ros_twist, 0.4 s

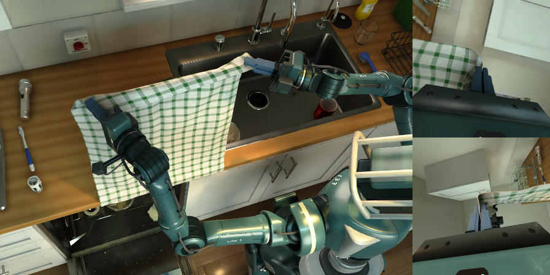R 393 293 1477, 49 87 8, 5 7 -100, 2. L 390 682 1454, 90 42 -5, 5 2 100, 2. Camera -150 671 2241, 43 -24 -87, -33 -94 9

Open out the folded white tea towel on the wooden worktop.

right_twist: {linear: {x: 0.077, y: 0.001, z: -0.001}, angular: {x: -0.03, y: 0.01, z: -0.16}}
right_gripper: {position: 0.000}
left_twist: {linear: {x: 0.077, y: -0.001, z: -0.003}, angular: {x: 0.00, y: 0.01, z: -0.01}}
left_gripper: {position: 0.000}
